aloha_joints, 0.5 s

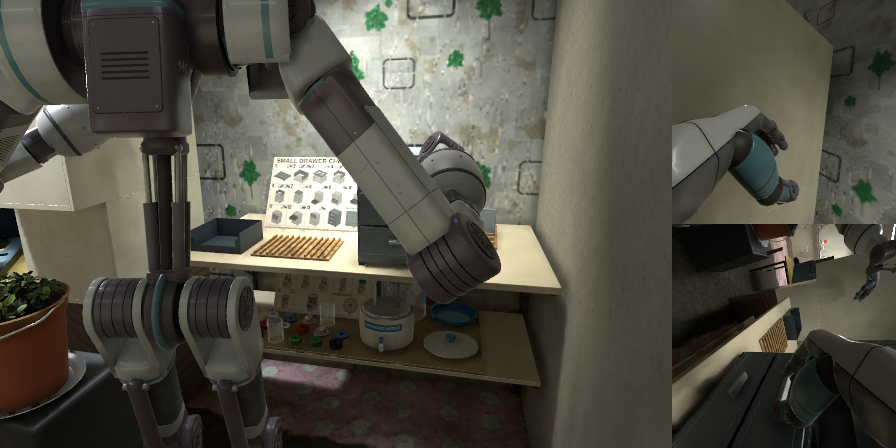R joints -15 33 30 123 79 -66 -105, 457 -441 944, 72 -10 -69, 12 99 -2, 26, tips 22 26 153, 22 89 154, 9 56 79. L joints 35 51 -27 136 -9 -85 101, 655 298 1216, 79 -11 -60, -47 -73 -49, 56, tips 22 -20 153, 30 -96 155, 6 -96 154. Torso joints 555. Base. Camera -828 -343 1253, 96 6 -27, 5 -100 -3
[0.603, 0.885, -0.466, 2.372, -0.162, -1.485, 1.765, 0.47, 0.022, -0.020, 0.153, 0.030, -0.096, 0.155, 0.006, -0.096, 0.154, -0.267, 0.572, 0.531, 2.155, 1.386, -1.156, -1.830, 0.22, 0.022, 0.026, 0.153, 0.022, 0.089, 0.154, 0.009, 0.056, 0.079, 0.555, 0.000, 0.000, 0.000]

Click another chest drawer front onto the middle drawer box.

[0.605, 0.885, -0.465, 2.373, -0.161, -1.486, 1.764, 0.47, 0.022, -0.020, 0.154, 0.030, -0.096, 0.155, 0.005, -0.096, 0.155, -0.263, 0.579, 0.530, 2.158, 1.388, -1.162, -1.820, 0.10, 0.023, 0.043, 0.150, 0.025, 0.073, 0.151, 0.009, 0.056, 0.078, 0.555, 0.000, 0.000, 0.000]
